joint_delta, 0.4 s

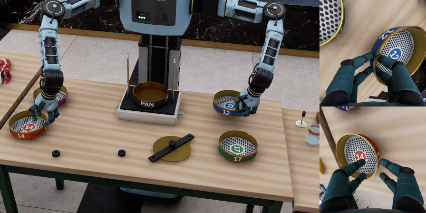R joints 89 38 -122 66 87 -72 -50, 547 -375 78, -5 -34 -94, 14 93 -34, 31, tips 18 -24 131, 19 23 131, -19 24 131, -19 -24 131. L joints 88 86 -116 97 -78 75 -134, 329 432 80, -25 -22 -94, -72 -61 34, 0, tips 18 7 130, 19 -6 130, -19 -6 130, -19 7 131. Torso joints 720. Base. Camera 1833 307 1145, -80 -12 -58, -17 98 3

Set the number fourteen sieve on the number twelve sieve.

R475487501476497517499488t500507500i500495500m500495500r500505500 L539539546541496585523500t501473482i500538469m500537470r500460464 B500500500
